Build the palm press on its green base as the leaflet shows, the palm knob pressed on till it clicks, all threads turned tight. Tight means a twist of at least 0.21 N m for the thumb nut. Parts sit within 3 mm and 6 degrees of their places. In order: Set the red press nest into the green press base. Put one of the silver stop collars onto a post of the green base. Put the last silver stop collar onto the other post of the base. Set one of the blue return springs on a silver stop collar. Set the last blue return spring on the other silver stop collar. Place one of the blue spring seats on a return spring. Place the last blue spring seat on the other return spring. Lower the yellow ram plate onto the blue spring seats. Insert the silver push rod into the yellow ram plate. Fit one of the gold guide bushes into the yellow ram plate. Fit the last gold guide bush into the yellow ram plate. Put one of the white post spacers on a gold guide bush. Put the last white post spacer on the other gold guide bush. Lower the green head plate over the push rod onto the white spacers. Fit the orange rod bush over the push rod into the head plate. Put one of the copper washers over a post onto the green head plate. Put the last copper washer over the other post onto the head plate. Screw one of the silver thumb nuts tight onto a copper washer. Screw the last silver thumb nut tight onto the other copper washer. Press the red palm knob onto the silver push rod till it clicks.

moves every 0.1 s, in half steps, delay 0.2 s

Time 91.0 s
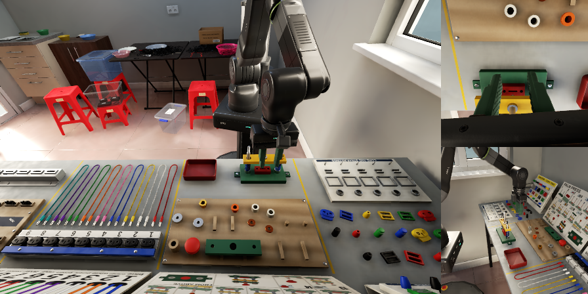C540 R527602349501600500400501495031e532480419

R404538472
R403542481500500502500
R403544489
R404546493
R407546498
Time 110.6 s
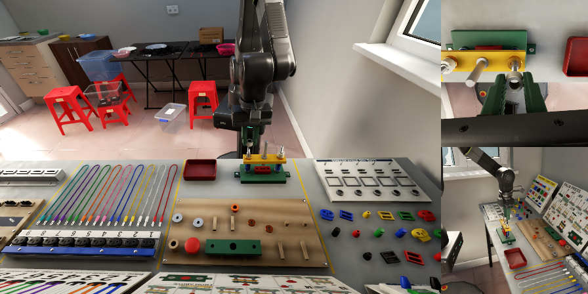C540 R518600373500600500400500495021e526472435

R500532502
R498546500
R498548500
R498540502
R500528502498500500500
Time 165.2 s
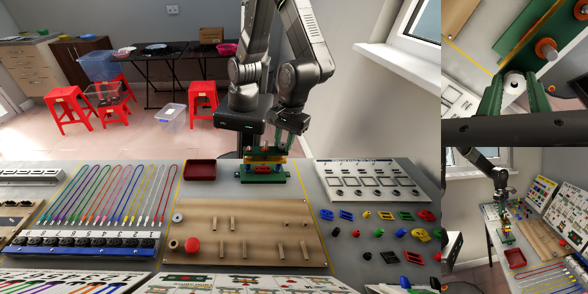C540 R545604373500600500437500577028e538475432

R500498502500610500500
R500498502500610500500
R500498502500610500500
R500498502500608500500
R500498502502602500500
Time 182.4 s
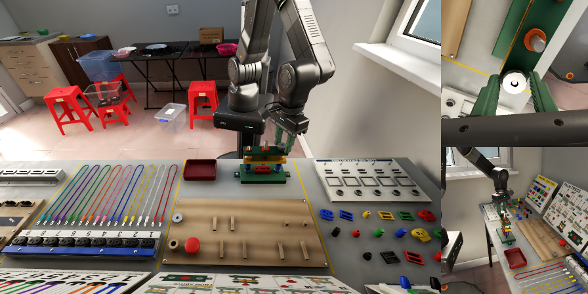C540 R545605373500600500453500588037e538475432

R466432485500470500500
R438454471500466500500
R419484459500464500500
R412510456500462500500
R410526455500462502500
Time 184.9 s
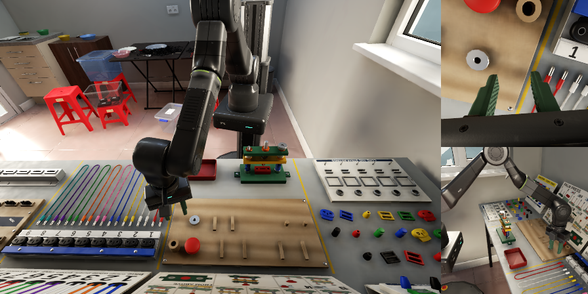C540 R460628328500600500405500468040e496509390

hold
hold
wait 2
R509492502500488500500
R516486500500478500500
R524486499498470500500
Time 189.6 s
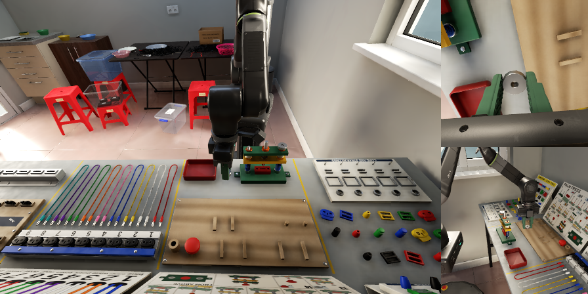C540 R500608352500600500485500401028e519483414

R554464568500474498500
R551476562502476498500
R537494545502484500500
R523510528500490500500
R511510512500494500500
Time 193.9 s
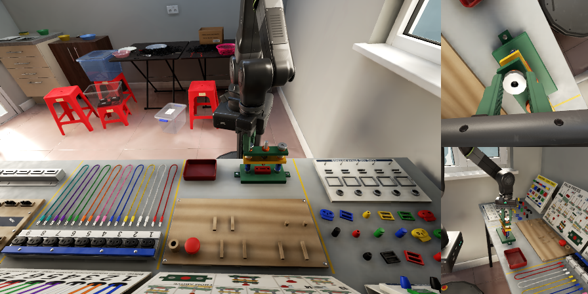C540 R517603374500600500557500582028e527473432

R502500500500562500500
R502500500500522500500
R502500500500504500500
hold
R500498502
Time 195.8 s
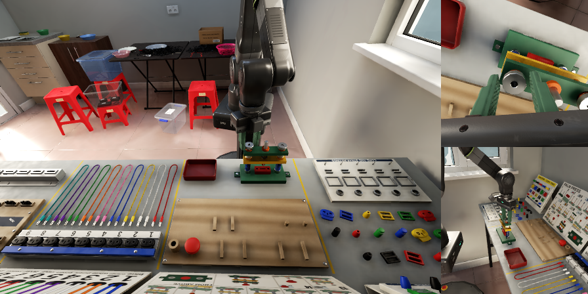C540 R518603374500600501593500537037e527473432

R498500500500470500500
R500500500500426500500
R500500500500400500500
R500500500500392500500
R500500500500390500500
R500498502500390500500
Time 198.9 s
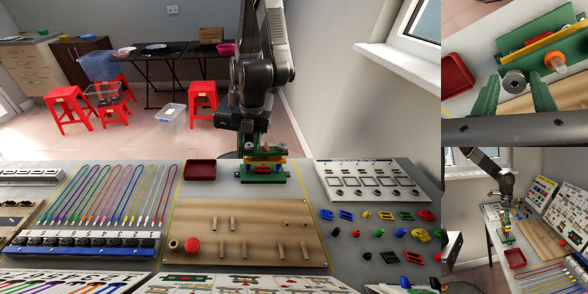C540 R518603374500600501595501470037e527474432

R500500500500500498463
hold
hold
R498498502
hold
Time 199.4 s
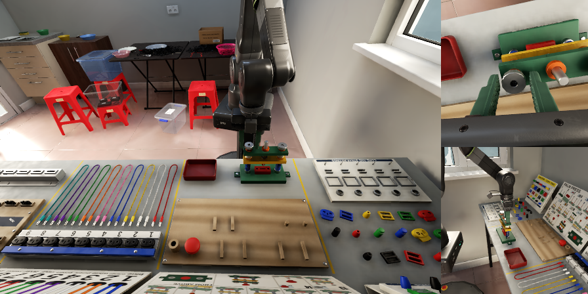C540 R518603373500600501599500486037e527474432

hold
hold
R500498502500528500500
R500498502500572502500
R500498502500600502500
R500498502500608502500
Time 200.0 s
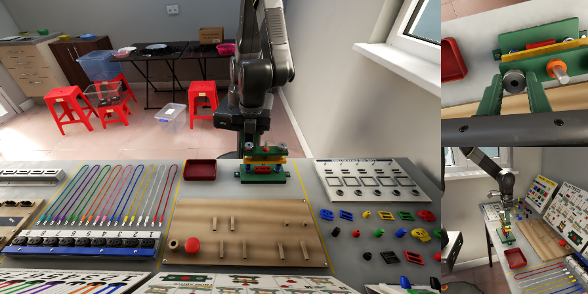C540 R518603373500600501598500478028e527474432

R500498502500610502500
R500498502500610502500
R500498502500610502500
R500498502500610500500
R500498502500610500500
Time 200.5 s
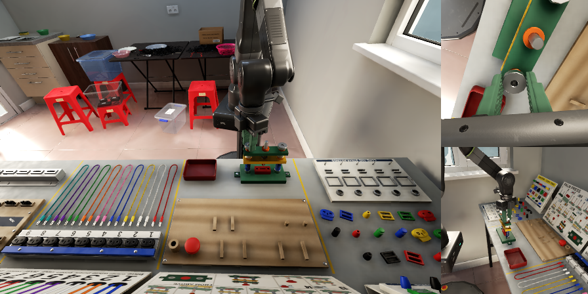C540 R517603374501600500535500406028e527474432

R500498502500610500500
R500498502500608500500
R500498502500608500500
R500498502500610500500
R500498500500610500500
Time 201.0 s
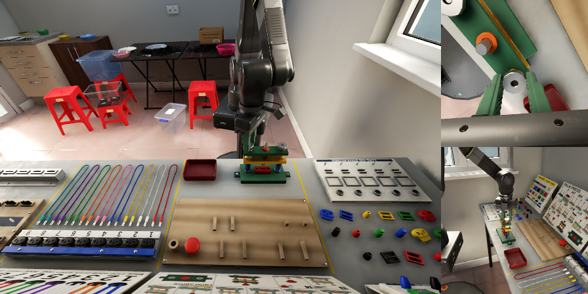C540 R517603374500600500438500421028e527473432

R500498500500610500500
R500498500500610500500
R500498500500610500500
R500498500500610500500
R500498500500608500500
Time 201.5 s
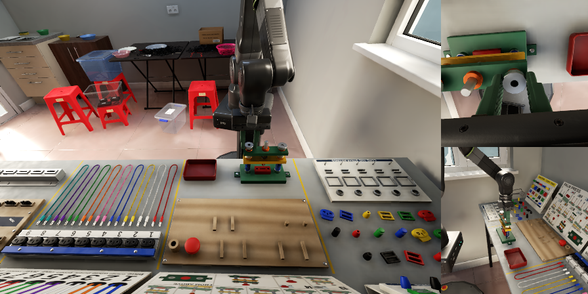C540 R518603374500600500401500513028e527474432

R500498500500608500500
R500498500500610500500
R500498502500610500500
R500498502500610500500
R498498502500610500500
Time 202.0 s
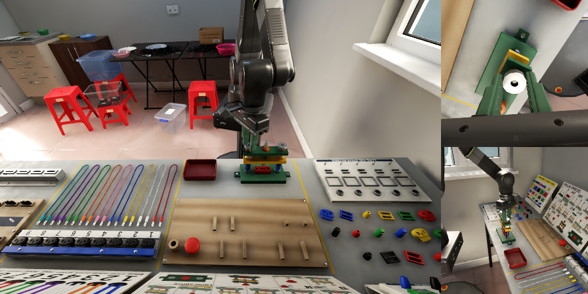C540 R518603374500600500460500591028e527474432

R498498502500610500500
R498498502500608500500
R500498502500608500500
R500498502500610500500
R500498502500582500500
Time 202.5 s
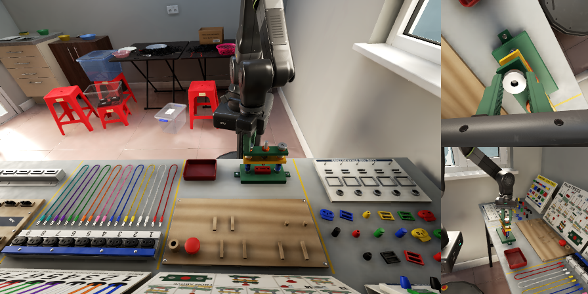C540 R518604373500600500557500582028e527474432

R500498502500536500500
R500498502500508500500
hold
hold
hold
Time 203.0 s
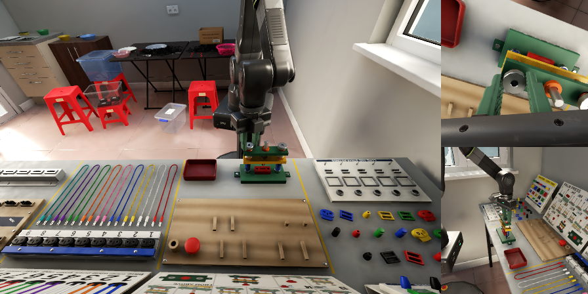C540 R518604373500600500593500538028e527474432

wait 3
R500498502500500500510
R500498502500500500509
hold
hold
R500498502500490500500
R500498502500450500500
R500498502500410500500
R498500502500394500500
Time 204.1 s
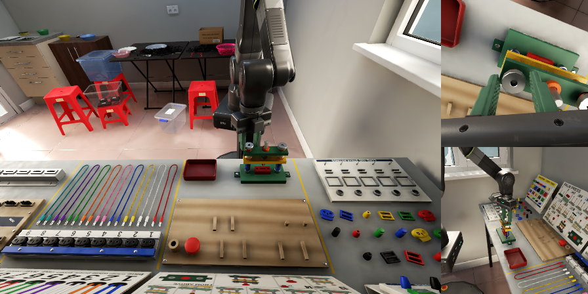C540 R518603374500600500592500540037e527474432

R498500502500392500500
R498500502500390500500
R500498500500390500500
R500498500500392500500
R500498502502390500500
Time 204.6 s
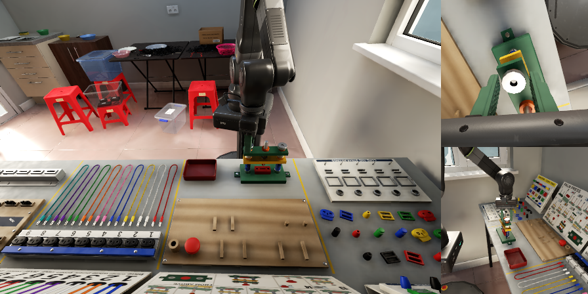C540 R518603374499600500521500598037e527474432

R498500502502390500500
R498500502500392500500
R500498502500392500500
R500498502500390500500
R500500500500390500500
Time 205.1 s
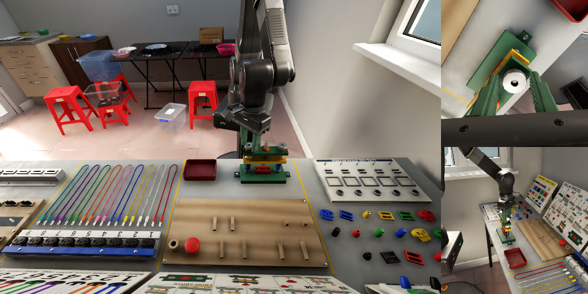C540 R518603374499600500428500569037e527474432

R498500500500390500500
R500498502500390500500
R500498502500392500500
R500500502500392500500
R498500500502390500500
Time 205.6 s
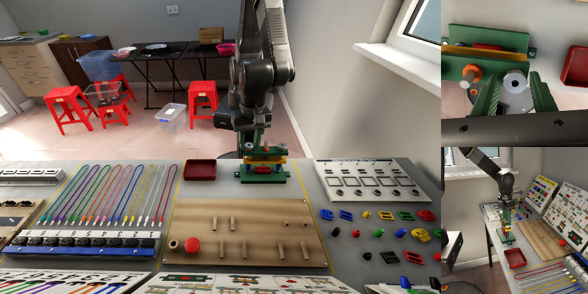C540 R518603374500600500404500473037e527473432

R498498502502390500500
R500498502500392500500
R500498502500392500500
R500500502500390500500
R498500500500390498500
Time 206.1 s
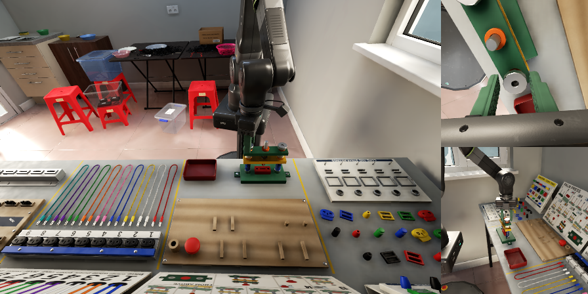C540 R518603374500600500473500404037e527474432

R498500502500390498500
R498498502500390500500
R500498502500392500500
R500498500500392500500
R500500500500400500500
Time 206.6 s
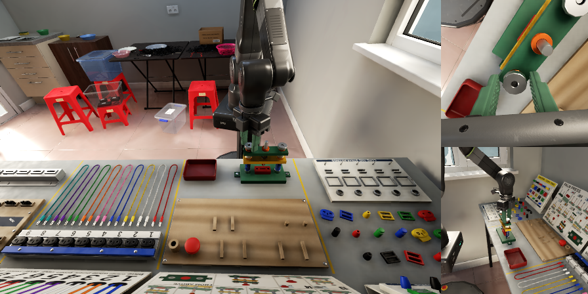C540 R518603374500600501569500428037e527474432

R500500502500440500500
hold
hold
R498498500500500498463
hold
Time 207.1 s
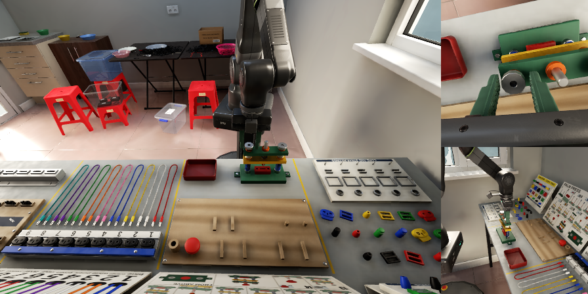C540 R518603374499600501599501486037e527474432

hold
R500500502
hold
hold
R500500502500510500500
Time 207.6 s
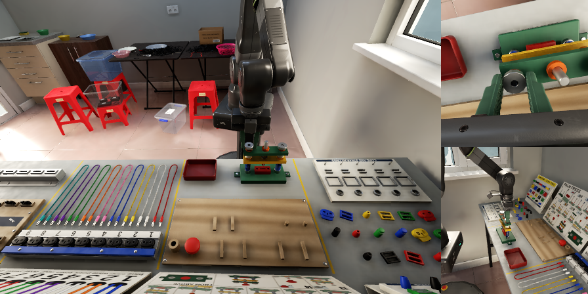C540 R518603374500600501599500486028e527474432

R500500502500550500500
R500500502500590500500
R500500502500606502500
R500500502500610502500
R500500502500610502500
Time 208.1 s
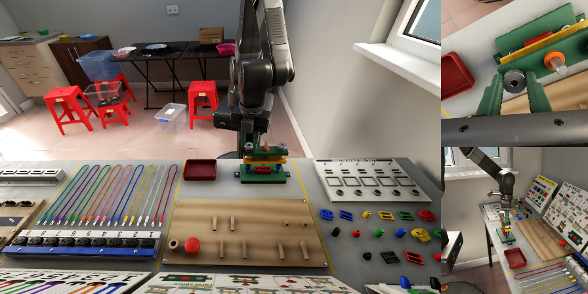C540 R518603374501600501588500453028e527474432

R500500502500610502500
R500500502500610502500
R500500502500608500500
R500500502500608500500
R500500502500610500500
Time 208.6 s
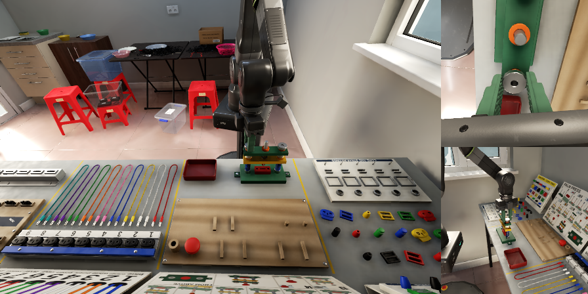C540 R518603374500600500505500400028e527474432

R500500502500610500500
R500500502500610500500
R500500502500610500500
R500500502500610500500
R500500502500610500500
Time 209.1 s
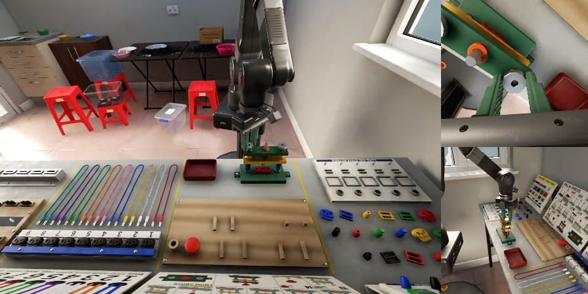C540 R518603373500600500417500444028e527474432

R500500502500608500500
R500500502500608500500
R500500502500610500500
R500500502500610500500
R500500502500610500500
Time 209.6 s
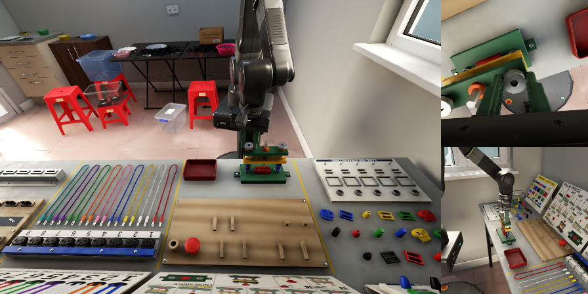C540 R518603373500600500409500542028e527474432

R500500502500610500500
R500500502500610500500
R500500502500610500500
R500500502500608500500
R502500502500608500500
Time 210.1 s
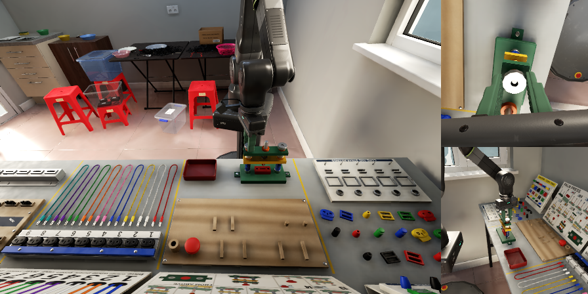C540 R518604374500600500490500599028e527474432

R502500502500610500500
R502500502500610500500
R500500502500600500500
R500500502500560500500
hold
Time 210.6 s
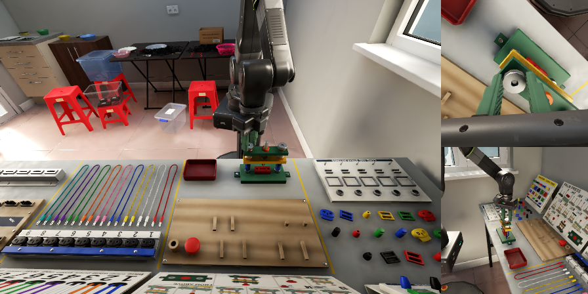C540 R518604374500600500580500561028e527474432

hold
R500500502500500500510
R502500502500500500509
hold
hold
hold
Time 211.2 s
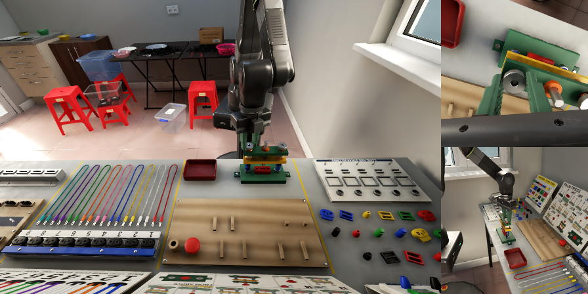C540 R518604374500600500593500537028e527474432

R498498502
hold
R498498502500472500500
R500500500500428500500
R500500500500398500500
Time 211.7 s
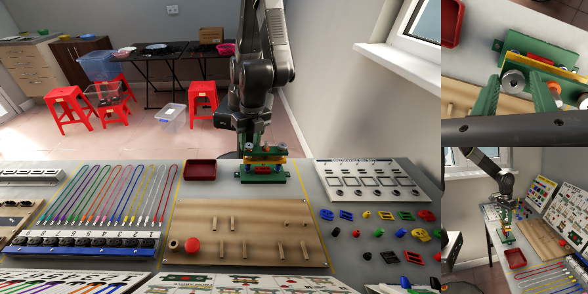C540 R518604374500600500592500540037e527474432

R500498502500390500500
R498498502500392500500
R498500502500392500500
R500500500500390500500
R500498500500390500500
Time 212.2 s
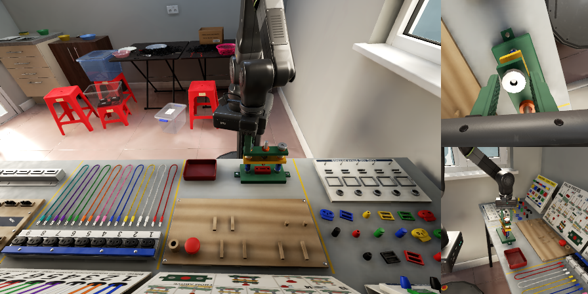C540 R518604374499600500522500598037e527474432

R500498502502390500500
R498500502502390500500
R500500500500392500500
R500498502500392500500
R500498502500390500500
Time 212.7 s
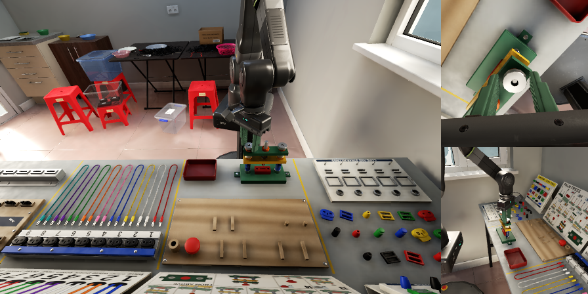C540 R518604374500600500427500569037e527474432

R498500502500390500500
R498500502500392500500
R500498502500392500500
R500498500500390500500
R500500500500390500500
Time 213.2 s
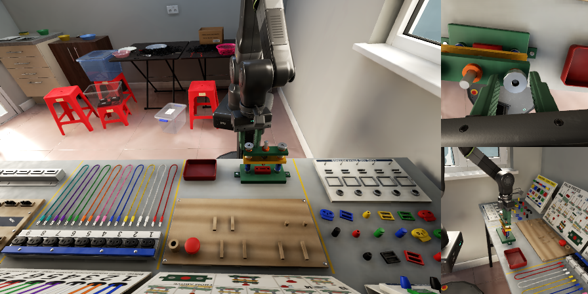C540 R518604374500600500404500474037e527474432

R498500502502390500500
R498498502500390500500
R500498502500392500500
R500500502500392500500
R500500500500390500500
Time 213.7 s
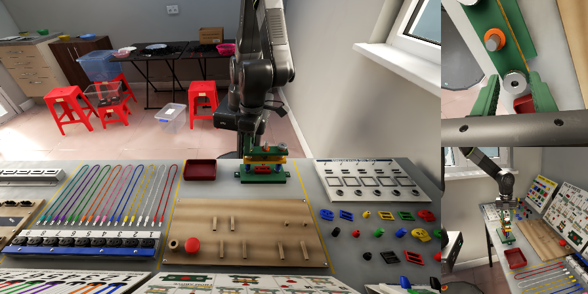C540 R518604374500600500473500404037e527474432

R498498502500390500500
R498498502500392500500
R498500502500392500500
R500500502500390500500
R500498502500390500500
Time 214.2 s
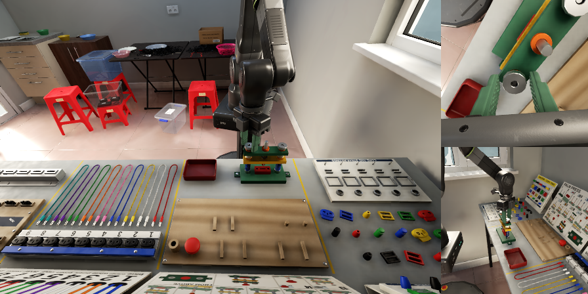C540 R518604374500600500568500427037e527474432

R500498500500420500500
R498500500500464500500
R498500502
R500498502500500498463
R500498502
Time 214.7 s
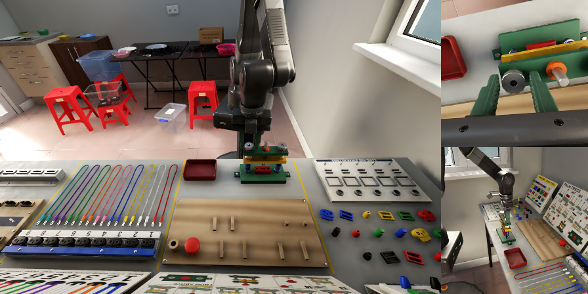C540 R518604374499600500599501486037e527474432

R498500502500500500500
hold
hold
R500500502500528500500
R500500502500574500500
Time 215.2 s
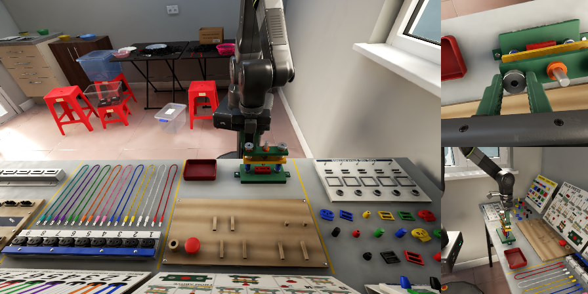C540 R518604374500600500599500486028e527474432

R500500502500602500500
R500500502500608500500
R500500502500608500500
R500500502500610500500
R500500502500610500500
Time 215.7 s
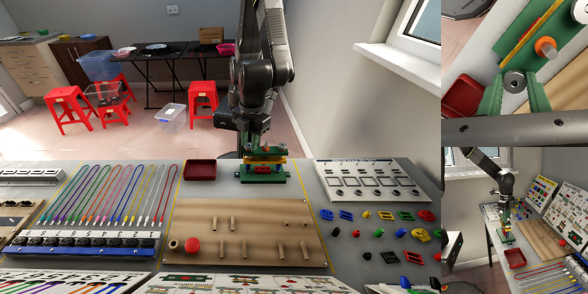C540 R518604374500600500562500422028e527474432

R500500502500610500500
R500500502500610500500
R500500502500610500500
R500500502500608500500
R500500502500608500500
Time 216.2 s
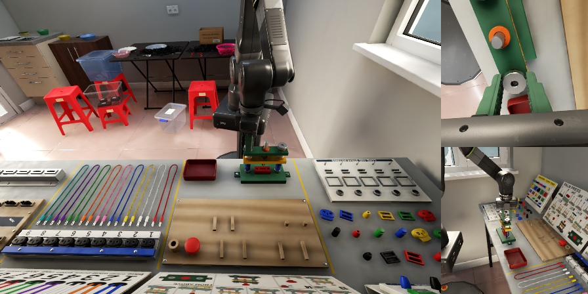C540 R518604373500600500464500407028e527474432

R500500502500610500500
R500500502500610500500
R500500502500610500500
R501500504500610500500
R501500504500610500500
